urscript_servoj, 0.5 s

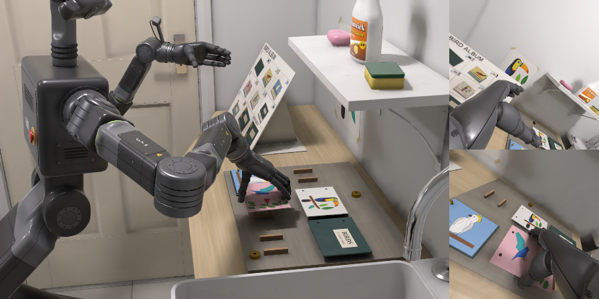R joints 62 76 -62 132 50 -76 78, 418 -302 842, -4 13 -99, 94 -32 -8, 96, tips -1 6 125, 21 122 114, 4 122 116, -13 123 112, -28 117 92. L joints 40 33 -8 129 59 -60 82, 483 98 1099, 17 -97 -18, -98 -15 -10, 96, tips 15 12 123, 21 -106 124, 4 -106 125, -13 -107 122, -28 -104 102. Torso joints 215. Base. Camera -217 -1505 1560, 38 83 -40, 90 -43 -3
servoj([1.0842, 1.3343, -1.0867, 2.3020, 0.8776, -1.3314, 1.3614]) # right
rq_move(0) # right
set_thumb([-0.001, 0.006, 0.125]) # right
set_index([0.021, 0.122, 0.114]) # right
set_middle([0.004, 0.122, 0.116]) # right
set_ring([-0.013, 0.123, 0.112]) # right
set_little([-0.028, 0.117, 0.092]) # right
servoj([0.6959, 0.5721, -0.1376, 2.2502, 1.0360, -1.0407, 1.4388]) # left
rq_move(0) # left
set_thumb([0.015, 0.012, 0.123]) # left
set_index([0.021, -0.106, 0.124]) # left
set_middle([0.004, -0.106, 0.125]) # left
set_ring([-0.013, -0.107, 0.122]) # left
set_little([-0.028, -0.104, 0.102]) # left
set_torso([0.215])
set_base([0.000, 0.000, 0.0000])

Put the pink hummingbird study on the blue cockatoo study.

servoj([1.1850, 0.8336, -1.1600, 2.1731, 0.7381, -1.6644, 1.5357]) # right
rq_move(26) # right
set_thumb([-0.001, 0.015, 0.126]) # right
set_index([0.021, 0.120, 0.116]) # right
set_middle([0.004, 0.121, 0.117]) # right
set_ring([-0.013, 0.121, 0.113]) # right
servoj([0.6974, 0.5723, -0.1369, 2.2507, 1.0372, -1.0415, 1.4395]) # left
